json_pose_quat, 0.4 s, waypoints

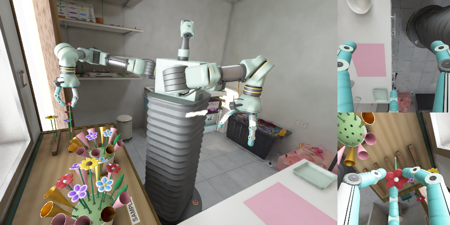R 490 -383 312, 6 -3 -100, 5 -100 3, 35, tips 0 -25 146, 23 13 146, -22 12 146. L 254 400 325, 0 0 -100, 0 -100 0, 142, tips 0 82 147, 71 -41 147, -71 -41 147. Base. Camera 885 423 591, -81 -46 -36, -52 85 8
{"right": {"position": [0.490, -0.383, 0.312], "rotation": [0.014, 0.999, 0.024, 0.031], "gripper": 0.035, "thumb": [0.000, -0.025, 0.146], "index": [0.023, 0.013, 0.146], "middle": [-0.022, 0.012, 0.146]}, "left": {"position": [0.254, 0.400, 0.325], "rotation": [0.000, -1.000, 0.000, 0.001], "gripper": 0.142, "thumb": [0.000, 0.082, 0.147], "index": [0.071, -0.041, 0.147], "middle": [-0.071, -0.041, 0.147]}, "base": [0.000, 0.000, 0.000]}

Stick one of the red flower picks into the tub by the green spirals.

{"right": {"position": [0.451, -0.261, 0.364], "rotation": [0.038, 0.995, -0.039, 0.089], "gripper": 0.021, "thumb": [0.000, -0.019, 0.143], "index": [0.013, 0.008, 0.141], "middle": [-0.012, 0.008, 0.142]}}
